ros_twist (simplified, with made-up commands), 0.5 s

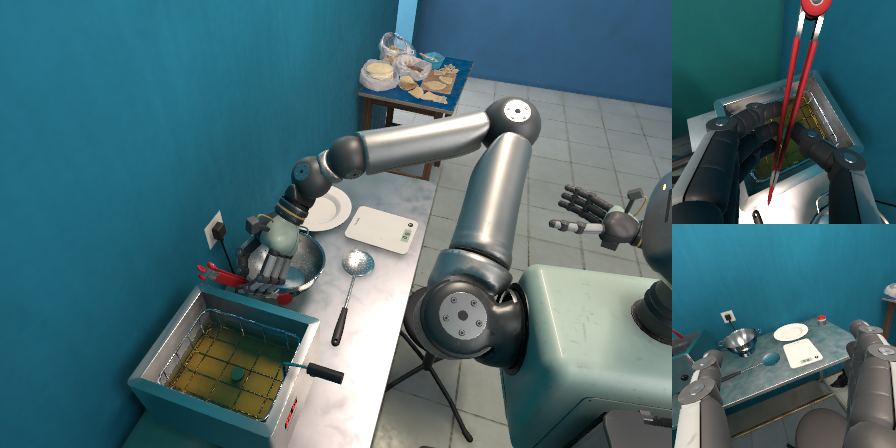R 503 -59 367, 42 90 -7, 89 -43 -14, 126, tips 0 -75 145, 23 74 147, 0 74 147, -23 74 147. L 154 595 389, -59 43 -68, 58 82 2, 7, tips 0 14 144, 23 -9 146, 0 -11 146, -23 -13 146. Camera -294 364 1013, 71 10 -70, 16 -99 2

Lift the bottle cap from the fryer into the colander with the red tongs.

right_twist: {linear: {x: 0.000, y: 0.000, z: 0.000}, angular: {x: 0.00, y: 0.00, z: 0.00}}
right_gripper: {position: 0.126}
right_thumb: {thumb_x: 0.000, thumb_y: 0.000, thumb_z: 0.000}
right_index: {index_x: 0.000, index_y: 0.000, index_z: 0.000}
right_middle: {middle_x: 0.000, middle_y: 0.000, middle_z: 0.000}
right_ring: {ring_x: 0.000, ring_y: 0.000, ring_z: 0.000}
left_twist: {linear: {x: -0.057, y: 0.080, z: 0.049}, angular: {x: 0.40, y: 0.46, z: -0.34}}
left_gripper: {position: 0.000}
left_thumb: {thumb_x: 0.000, thumb_y: 0.000, thumb_z: 0.000}
left_index: {index_x: 0.000, index_y: 0.000, index_z: 0.000}
left_middle: {middle_x: 0.000, middle_y: 0.000, middle_z: 0.000}
left_ring: {ring_x: 0.000, ring_y: 0.000, ring_z: 0.000}
